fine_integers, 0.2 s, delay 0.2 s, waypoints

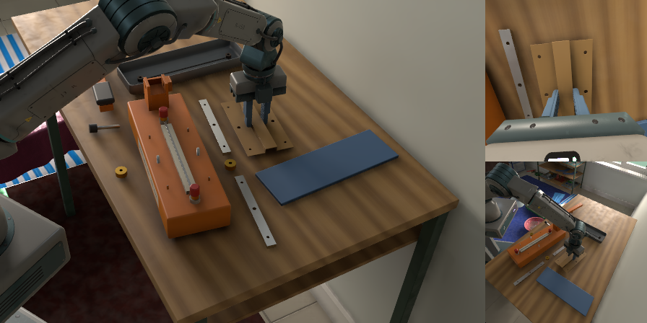R 653 -242 23, 1 0 -100, 77 -64 1, 26. Base. Camera -327 -757 909, 64 36 -68, 52 -86 4
65288,-24172,2349,28402,13237,120,2607,0,0,0

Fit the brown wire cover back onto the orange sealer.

64793,-24084,9567,28523,13160,123,0,-9,-5,-5
